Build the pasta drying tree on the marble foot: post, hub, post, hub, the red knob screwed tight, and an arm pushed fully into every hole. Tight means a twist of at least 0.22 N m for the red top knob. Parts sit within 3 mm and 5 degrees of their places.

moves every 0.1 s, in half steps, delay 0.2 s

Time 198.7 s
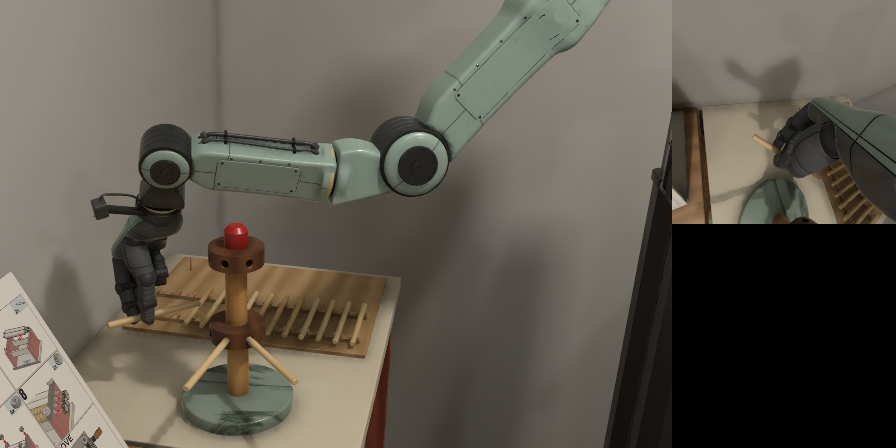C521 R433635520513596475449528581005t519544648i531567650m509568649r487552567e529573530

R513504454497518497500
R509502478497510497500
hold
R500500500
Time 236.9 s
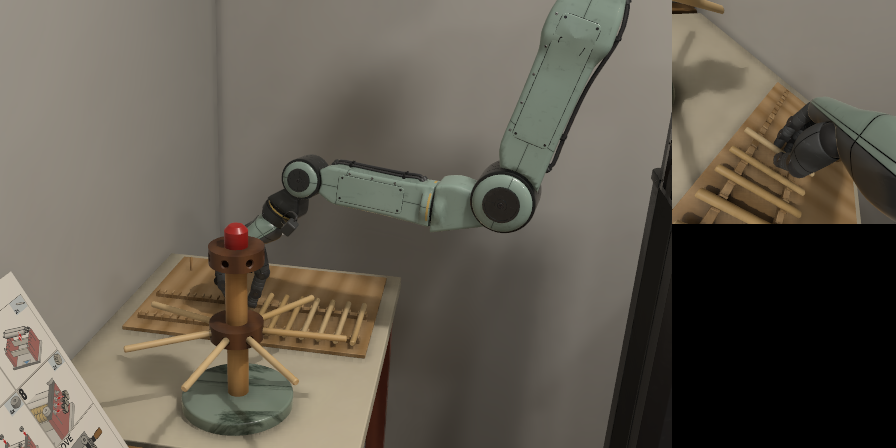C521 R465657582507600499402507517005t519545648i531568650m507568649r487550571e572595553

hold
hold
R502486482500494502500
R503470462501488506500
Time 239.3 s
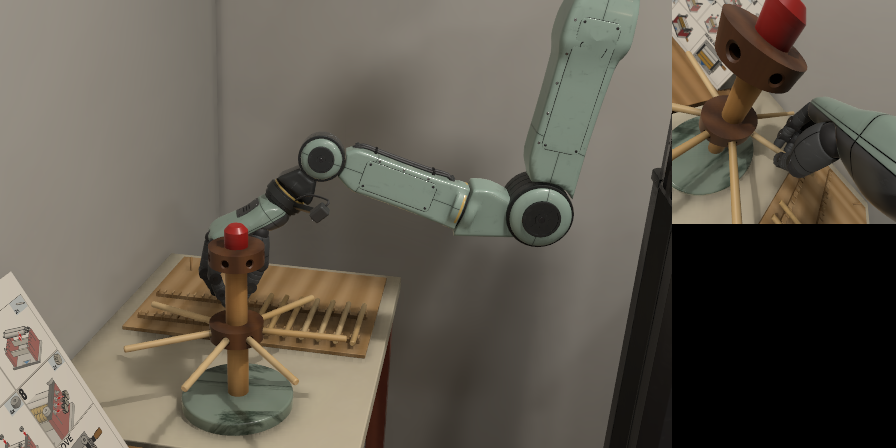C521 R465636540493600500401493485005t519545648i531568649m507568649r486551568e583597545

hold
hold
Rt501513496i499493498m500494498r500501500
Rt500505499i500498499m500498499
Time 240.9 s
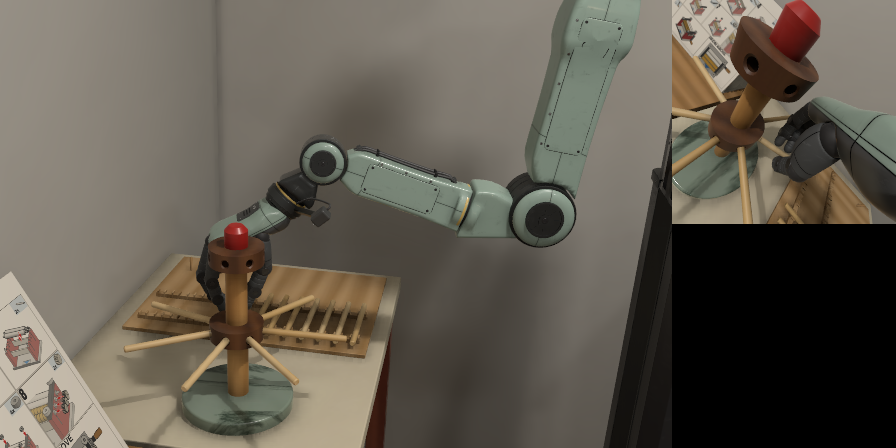C521 R466636537493600499401493485017t519538648i531574650m508574650r487548575e583597545

hold
R500478500t500499500i500501500m501501500r500500501
R496456499
R472442495500502500500i500501500m500501500
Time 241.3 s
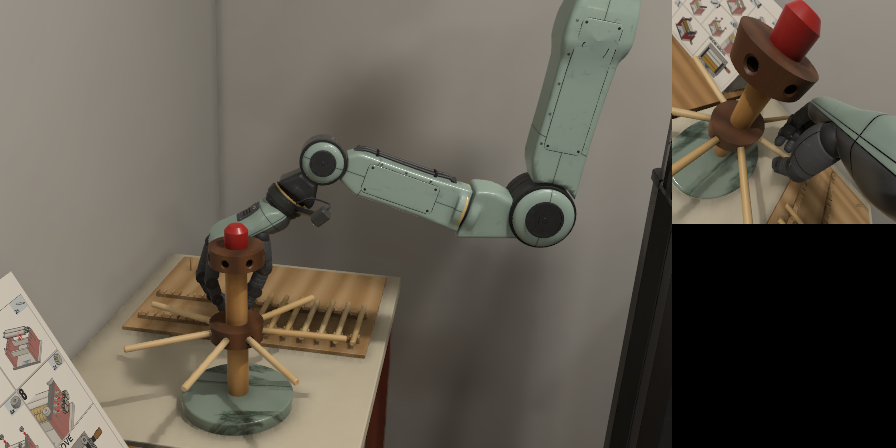C521 R466634537493600499401493485018t519537648i531574650m508575650r487549579e583597545

R447438489500504500500
R427444478500506502500
R418454464500508502500
R425460445500510502500
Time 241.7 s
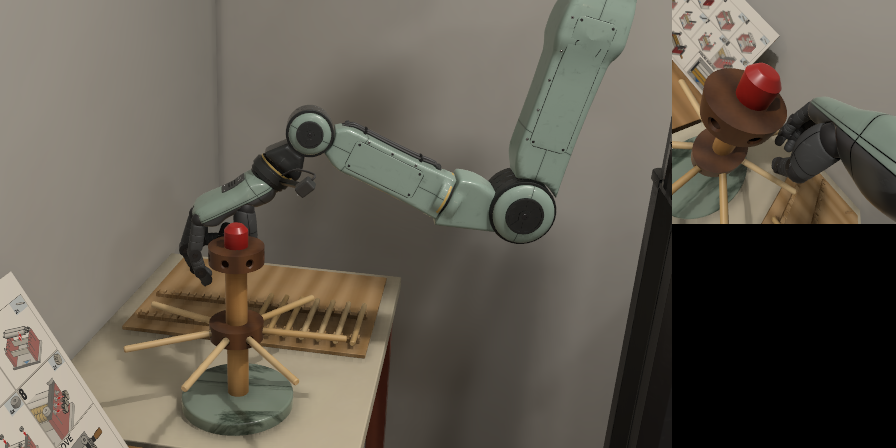C521 R456621535492600499401492488020t519537648i531575650m508576650r487549579e570595544

R439464430501514504500
R461472414501518504500
R484480404500520502500
R513492402500522500500
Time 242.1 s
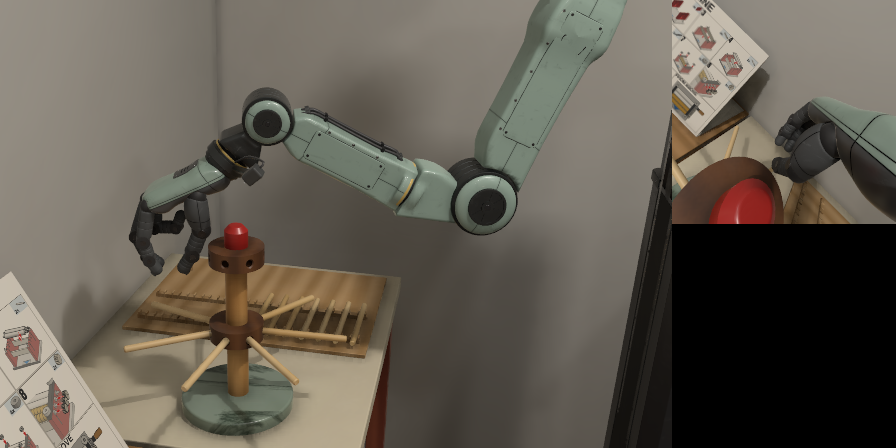C521 R443614523491600500400491496020t519537648i531575650m508576650r487549579e559591540

R535504406500524500500
R550516411499524498500
R558528421499522496500
R559546436499518496500
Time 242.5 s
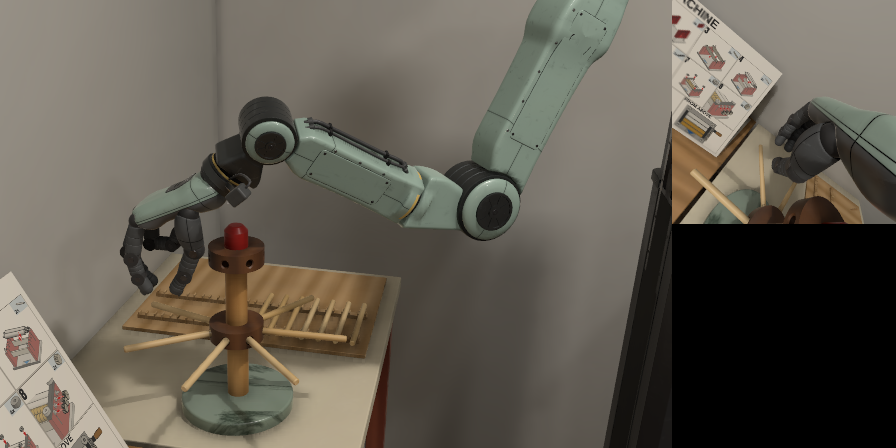C521 R448614499492600501402491516020t519537648i531575650m508576650r487549579e558590529

R555558450499516496500
R540558471499512498500
R520546486500506500500
R507526496
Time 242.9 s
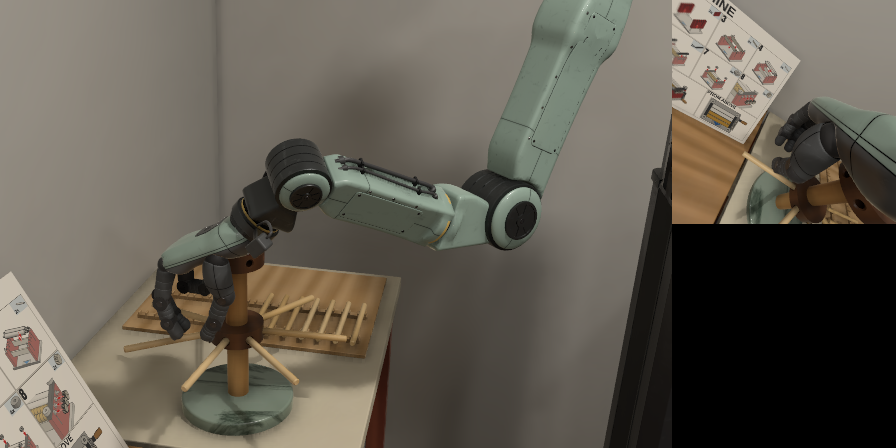C521 R459624488494600502404494528020t519537648i531575650m508576650r487549579e563591526

R502508499
hold
R500500500
R500502502
R498510501
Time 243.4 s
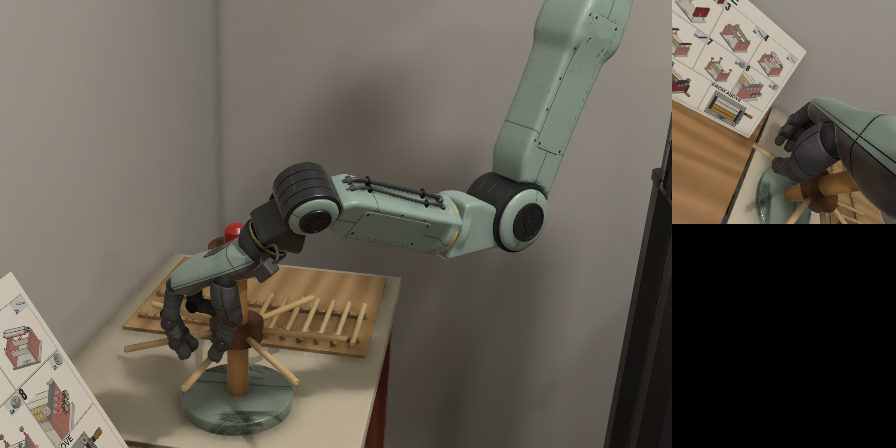C521 R461629487494600502405493529020t519537648i531575650m508576650r487549579e566592526

R498518500
R498522500
R500522500
R500522502499500498500
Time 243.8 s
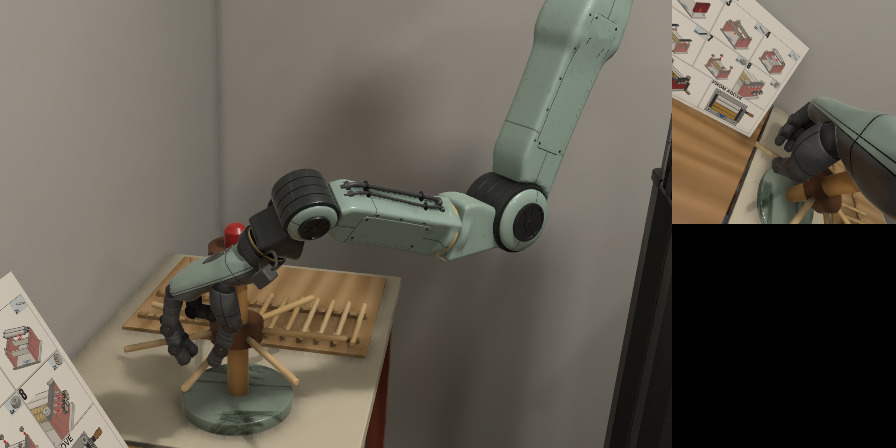C521 R460632487494600502405494529020t519537648i531575650m508576650r487549579e566592526

R498520501
R498512500
hold
hold
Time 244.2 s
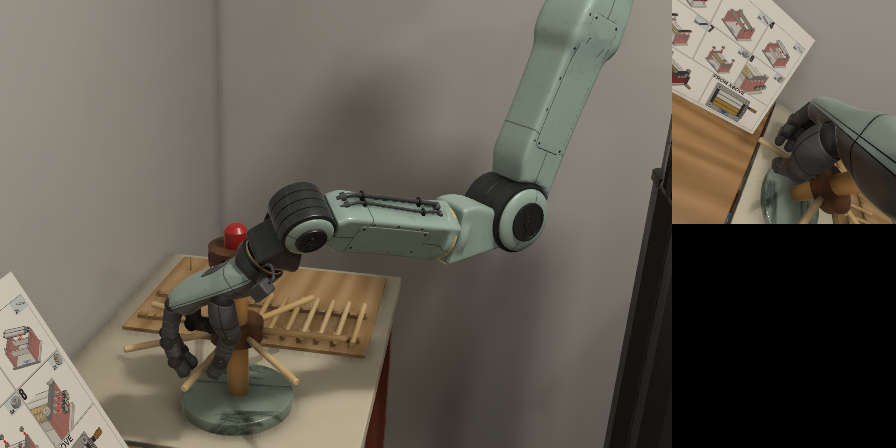C521 R460636488495600501404495529020t519537648i531575650m508576650r487549579e566592527

hold
Rt500503500i500497500m500497500
R500498500t500504500i500496500m500495500
Ri500496500
Rt500503500i500495500m500495500
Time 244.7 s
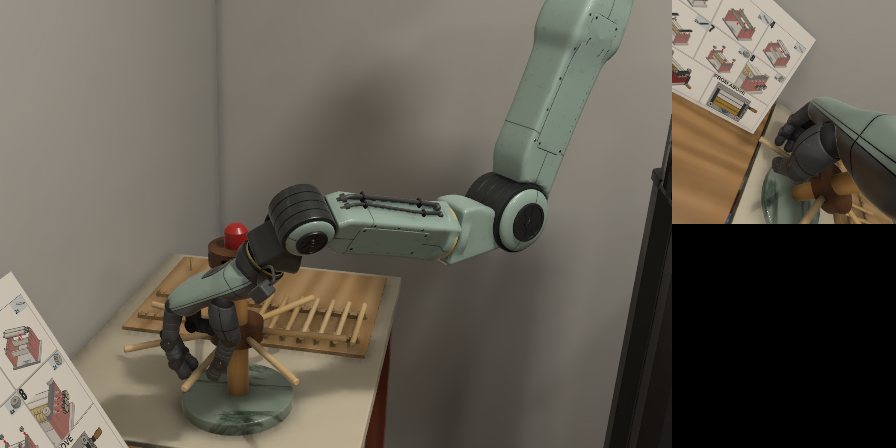C521 R460636487495600501404495529017t519538648i531574650m508574650r487549579e566592527

Rt500503500i500495500m500495500
Rt500503500i500495500m500495500
Rt500499500m501500500
Rt501505499i499498499m500498499r500500499
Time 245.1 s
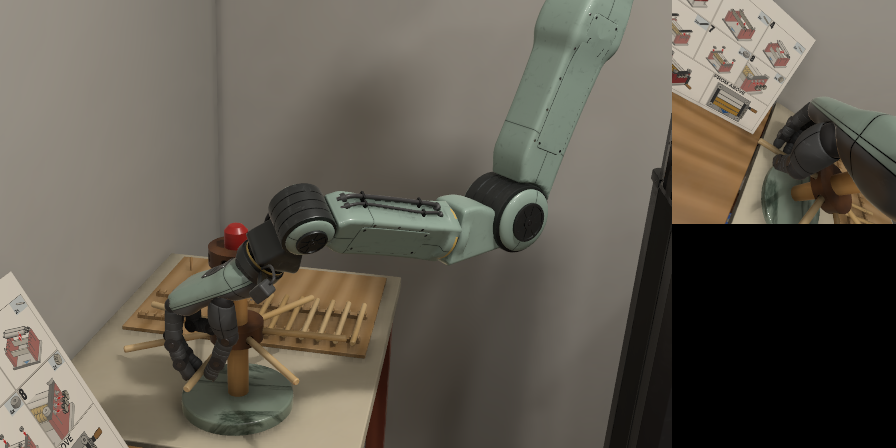C521 R460636487495600501404495529008t519541649i531568650m508568650r487549579e566592527

Rt501512496i499496498m500496497r500500496
Rt502516495i499495498m499494497
Rm499494497r500500496
Rt501514496i498493497m499493497r500500497
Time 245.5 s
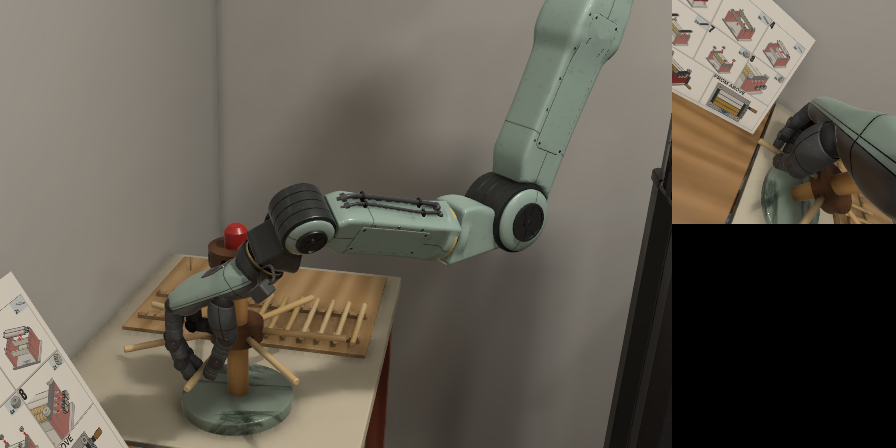C521 R460636487495600501404495529006t520543648i531567650m508568649r487549577e566592527

Rr500500497
Rr500501497
hold
Rr500501497
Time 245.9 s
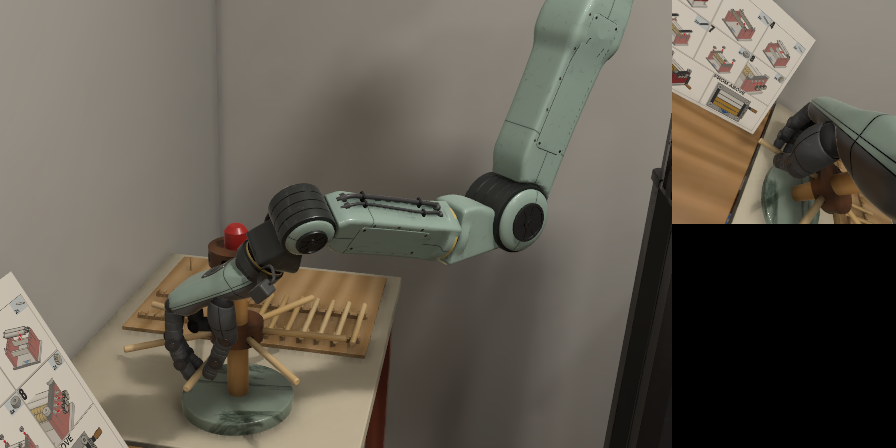C521 R460636487495600501404495529005t519543648i530567650m508567649r487549572e566592527

hold
Rr500501497
hold
hold
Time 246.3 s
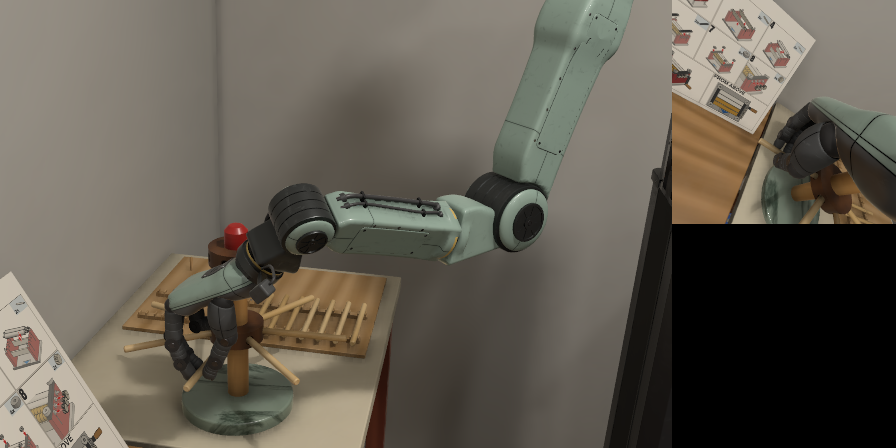C521 R460636487495600501404495529005t519543648i530567650m508567649r487550569e566592527

R502498500
R504498501
hold
R501500502
hold
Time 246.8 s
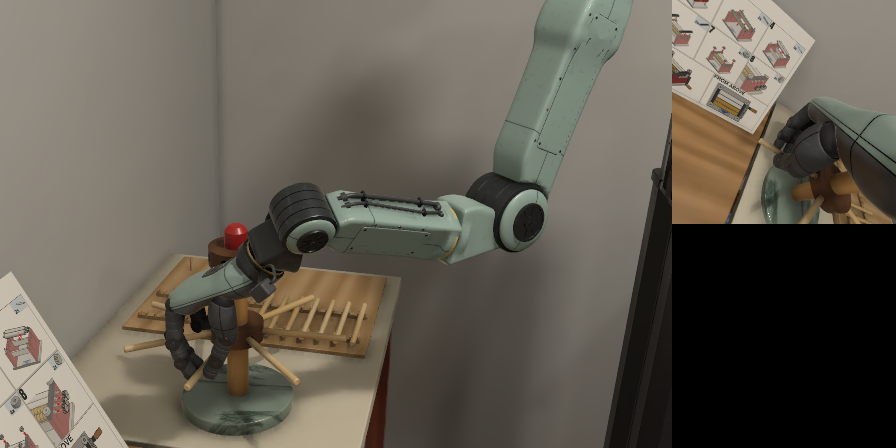C521 R460636487495600501404495529005t519544648i530567649m508568649r487551568e566592527

hold
R500500502
hold
hold
R500500502
R497500503
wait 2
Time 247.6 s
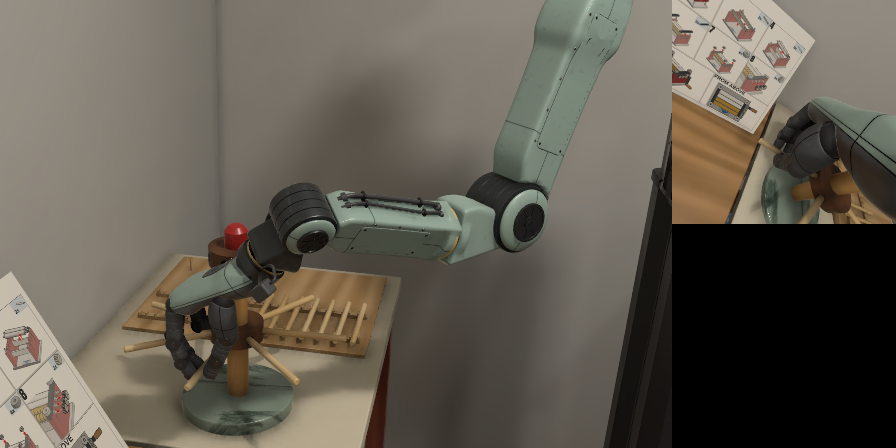C521 R460636487495600501404495529005t519544648i530568650m508568649r487551568e566592527

hold
Rt500507498i500496499m500497499
Rt499500500i500499500m500499500
Rt500499500i500501500m500501500
hold
Rt500500499i500501500m500501500
Rt500499500i500502500m500501500
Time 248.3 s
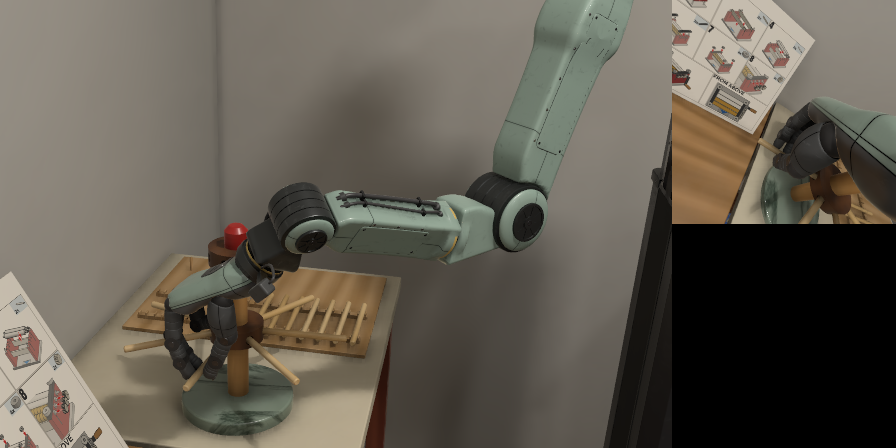C521 R460636488495600501404495529008t519541649i531569650m508569650r487551568e566592527

Rt500495500i500505500m500505500r500500501
Rt500495500i500505500m500506500r500498506
Rt500497500i500504500r500499506
Rr500499507
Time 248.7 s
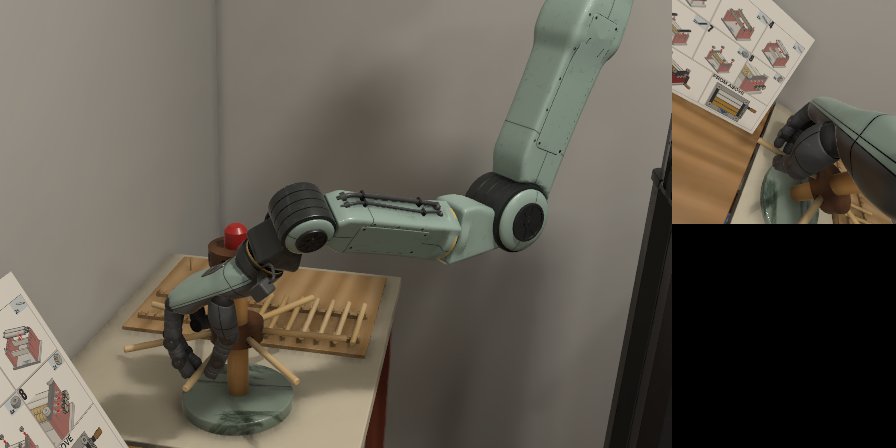C521 R460636488495600501404495529012t519540648i531571650m508571650r487551568e566592527

Ri500501500r500499506
Rr500499505
hold
hold
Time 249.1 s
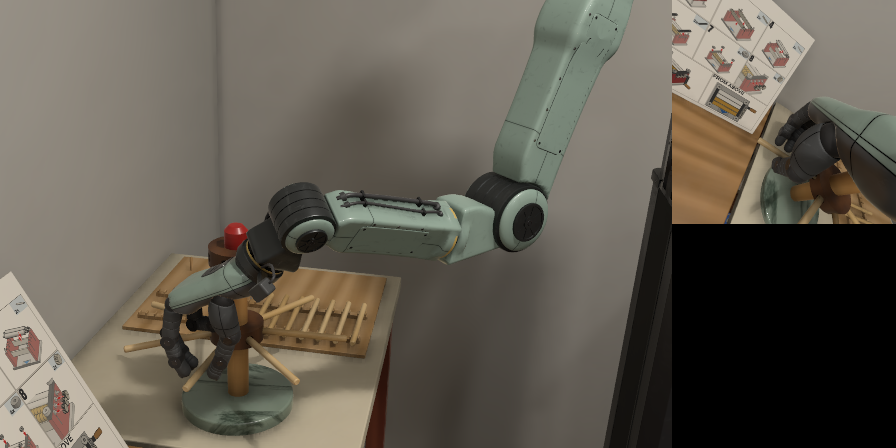C521 R460636488495600501404495529020t519537648i531575650m508575650r487549577e566592527

R502476499
R500454502t500504499i500498499m500498499
R478444522t500501500i500499500m500498500
R456448545499498496500t500501500m500499500
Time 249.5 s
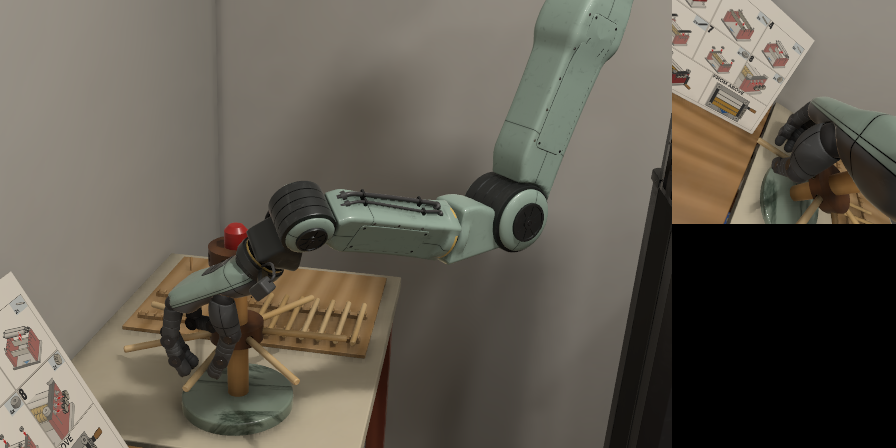C521 R460632488495600501404495529019t519537648i531575650m508575650r487548579e565592526

R441456566499496494500t501505499i500498500m500497499r500500498
R437466582499496494500t500500501i500499500m500499500r500500501
R443478591498496493500t500501500m500499500r500500501
R454486598497496495500t500505498i499497499m500497499r500501498
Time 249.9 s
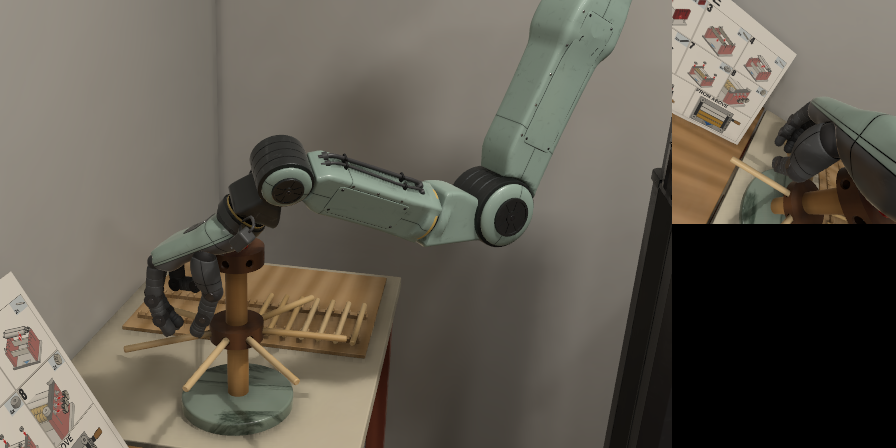C521 R450622499498600501404498527013t520541648i531573650m508572649r487548578e556589528

R465494603499496496500t500499500i500500501m500501500r500501500
R479502604499496494500i500501501r500500501
R491512605499498496500
R503520606499498496500
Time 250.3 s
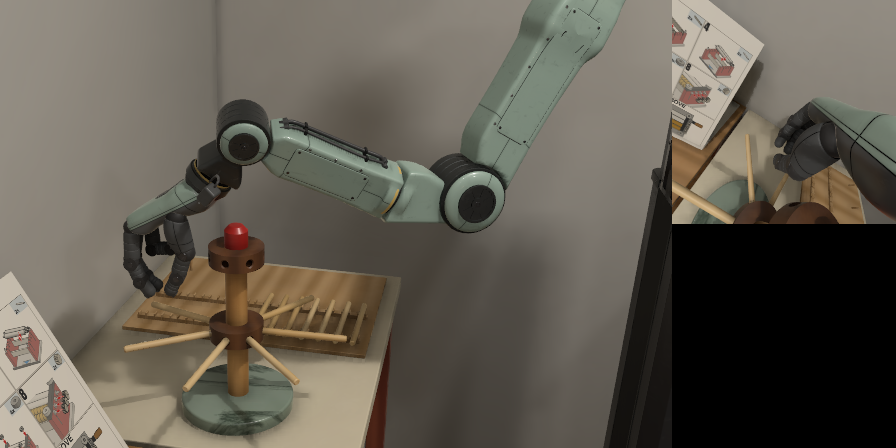C521 R441620520503600499403503524012t520542648i530573650m508572649r487549579e550587536

R516528603501496496500
R528534599500496498500
R539540594
R544542589500498500500
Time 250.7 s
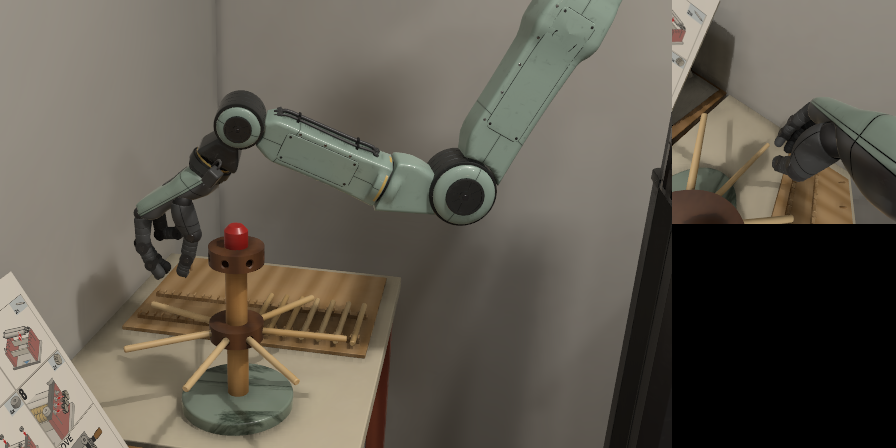C521 R442624540506600499403506522015t520539648i530573650m508573649r487549580e552588543

R550548582
R556552577500498500500
R561554572
R564556569502498500500
